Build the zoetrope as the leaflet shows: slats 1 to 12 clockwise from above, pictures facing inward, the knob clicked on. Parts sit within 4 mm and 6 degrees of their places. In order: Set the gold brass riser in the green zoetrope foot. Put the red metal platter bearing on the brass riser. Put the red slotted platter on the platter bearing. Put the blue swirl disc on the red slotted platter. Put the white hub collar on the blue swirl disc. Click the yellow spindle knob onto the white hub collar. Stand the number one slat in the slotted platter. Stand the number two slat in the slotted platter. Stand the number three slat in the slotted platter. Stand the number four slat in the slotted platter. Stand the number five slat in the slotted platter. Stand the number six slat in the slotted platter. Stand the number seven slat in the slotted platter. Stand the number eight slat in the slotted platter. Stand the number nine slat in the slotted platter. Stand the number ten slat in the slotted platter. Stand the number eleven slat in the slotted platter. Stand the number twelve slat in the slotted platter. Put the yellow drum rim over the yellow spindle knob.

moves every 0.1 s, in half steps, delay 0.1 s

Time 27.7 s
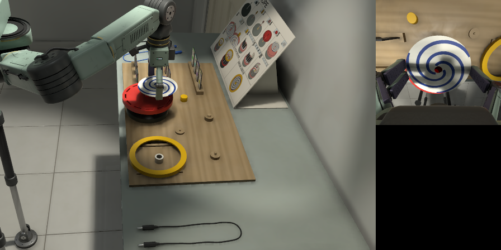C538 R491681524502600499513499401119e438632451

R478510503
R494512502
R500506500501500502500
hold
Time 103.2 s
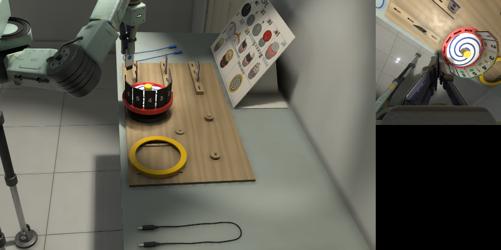C538 R472659537500600501578500437002e446634457

R500496466498454501500e502532487
R501498483498474501500e505518496
Re502504499
hold
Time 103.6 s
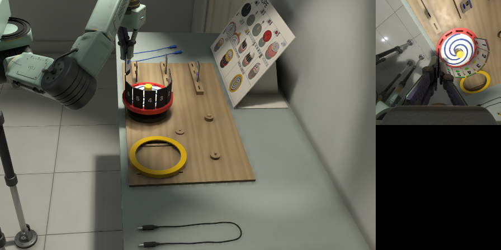C538 R472658531500600500593500462002e446638455

R500500500
R500504500
R500520500e489498491
R500542500e477496482
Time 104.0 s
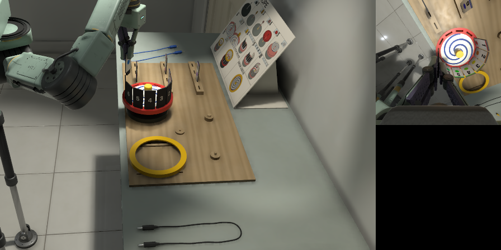C538 R472658531500600499593500462002e446638455

R500556500e480508479
R500560500502500499500
R500548500
R500534500
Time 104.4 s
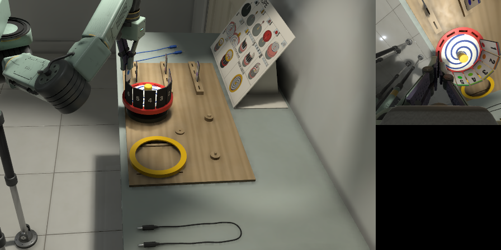C538 R472668531500600500592500462002e443640452

R500526500
R500522500
hold
R500504500
